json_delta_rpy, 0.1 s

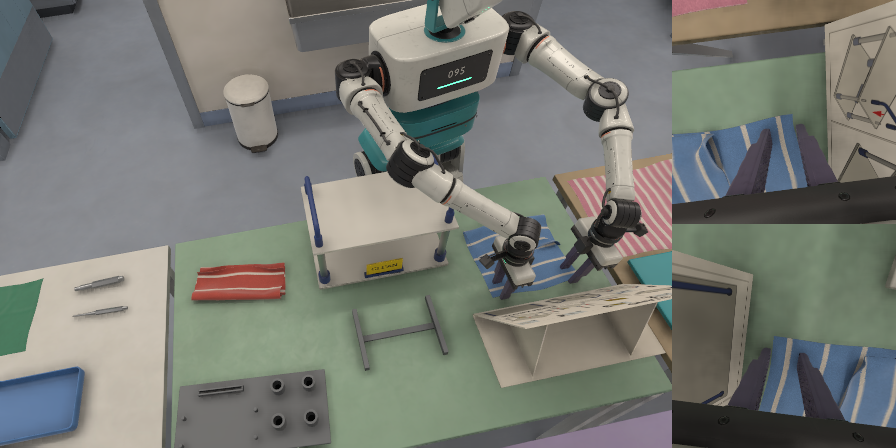R 570 -41 14, 1 4 -100, -99 17 0, 37. L 604 154 15, -2 -10 -99, 99 -17 0, 34. Base. Camera 962 -616 1142, -55 18 -81, 37 93 -5

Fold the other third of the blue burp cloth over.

{"right": {"position": {"x": -1.9, "y": 0.4, "z": 0.0}, "grip": 0.14}, "left": {"position": {"x": -2.3, "y": 0.4, "z": -0.1}, "rotation": {"roll": -0.1, "pitch": -0.2, "yaw": 0.0}, "grip": 0.15}}
